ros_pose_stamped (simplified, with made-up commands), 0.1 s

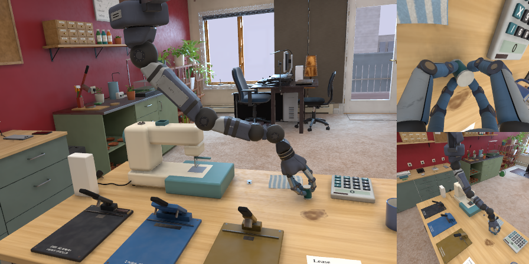R 432 420 802, 34 33 -88, 94 -7 33, 28, tips 0 -22 146, 22 -1 146, 0 22 146, -22 0 146. Base. Camera 1111 -503 1345, -81 53 -26, 56 83 -7
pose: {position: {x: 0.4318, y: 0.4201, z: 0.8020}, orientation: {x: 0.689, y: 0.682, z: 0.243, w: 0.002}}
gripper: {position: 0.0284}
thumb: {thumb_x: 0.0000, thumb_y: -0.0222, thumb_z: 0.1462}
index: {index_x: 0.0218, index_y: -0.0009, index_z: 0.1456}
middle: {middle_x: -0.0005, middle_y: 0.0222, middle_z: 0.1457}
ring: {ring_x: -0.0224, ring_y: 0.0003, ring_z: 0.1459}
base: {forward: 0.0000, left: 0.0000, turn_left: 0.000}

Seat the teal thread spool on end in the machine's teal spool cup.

pose: {position: {x: 0.4318, y: 0.4201, z: 0.8021}, orientation: {x: 0.689, y: 0.682, z: 0.243, w: 0.002}}
gripper: {position: 0.0134}
thumb: {thumb_x: 0.0000, thumb_y: -0.0098, thumb_z: 0.1409}
index: {index_x: 0.0061, index_y: 0.0004, index_z: 0.1379}
middle: {middle_x: 0.0005, middle_y: 0.0062, middle_z: 0.1377}
ring: {ring_x: -0.0043, ring_y: 0.0002, ring_z: 0.1377}
base: {forward: 0.0001, left: -0.0002, turn_left: 0.000}
